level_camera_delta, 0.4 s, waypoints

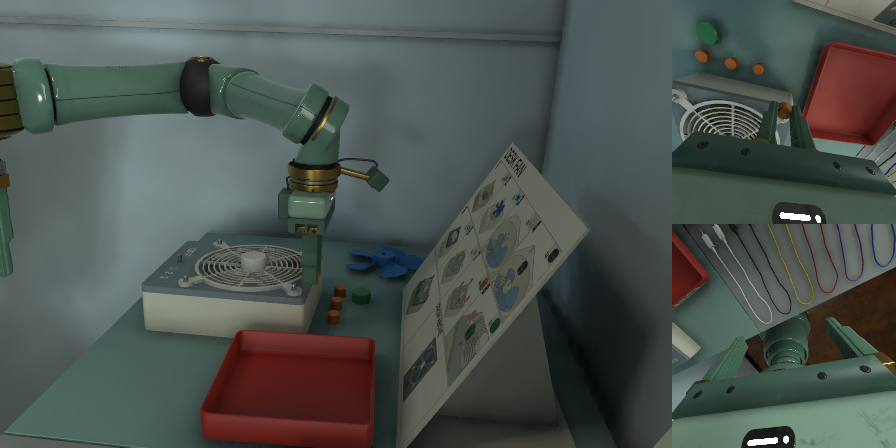R -294 191 401, 0 100 0, -37 0 -93, 110. L -24 322 765, -1 100 0, -12 0 -99, 18. Base. Camera 1205, 1 31 95, 100 -3 0

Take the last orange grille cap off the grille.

R500500500 L526567502500500499482 B500500500
